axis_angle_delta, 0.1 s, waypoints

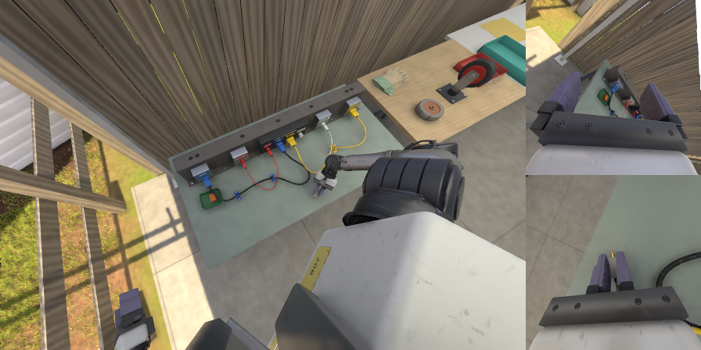R 89 -394 50, -4 69 -72, 100 6 0, 13. L 412 276 340, 88 -41 -24, -14 -70 70, 94. Base. Head -57 69. Camera 190 -47 898, 20 -30 -93, -84 -54 0

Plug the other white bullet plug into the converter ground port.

right position: 0.1 0.0 3.6; rotation: 0.78 -0.61 0.13 0.4; gripper: 0.0
left position: 0.0 0.0 0.0; rotation: 0.78 0.37 0.50 0.2
base: 0.0 0.0 0.0
head: 0.1 0.0
